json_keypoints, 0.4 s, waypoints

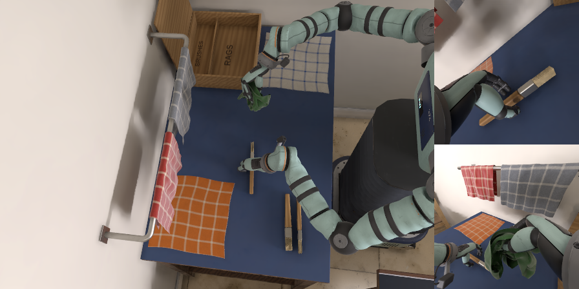R 581 -53 233, -14 68 -72, 98 20 0, 0, tips 13 31 106, 19 42 106, 3 39 105. L 577 98 20, 6 -13 -99, -99 -15 -4, 35, tips 13 -16 104, 18 -63 105, 4 -63 105. Base. Camera 519 560 1364, 13 -37 -92, -99 -12 -9
{"right": {"points": [597.4, -134.6, 319.9, 570.9, -55.0, 233.5, 590.5, -51.1, 233.4], "thumb": [13.2, 31.1, 106.0], "index": [19.1, 42.3, 105.6], "middle": [3.3, 38.8, 104.7]}, "left": {"points": [569.5, 113.3, 138.9, 549.3, 94.0, 19.0, 603.8, 102.2, 21.2], "thumb": [12.9, -15.5, 104.2], "index": [17.8, -63.3, 105.4], "middle": [3.6, -63.4, 104.8]}, "base": [0.0, 0.0, 0.000]}

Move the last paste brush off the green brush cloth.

{"right": {"points": [587.8, -159.2, 339.4, 564.1, -84.4, 248.1, 583.7, -80.9, 248.0], "thumb": [17.6, 70.5, 83.0], "index": [14.0, 17.2, 90.5], "middle": [4.7, 27.2, 98.0]}, "left": {"points": [576.8, 98.9, 137.4, 549.2, 95.1, 17.4, 604.5, 100.4, 17.4], "thumb": [12.9, -15.4, 104.3], "index": [17.8, -63.5, 105.4], "middle": [3.5, -63.9, 104.6]}, "base": [0.0, 0.1, 0.000]}
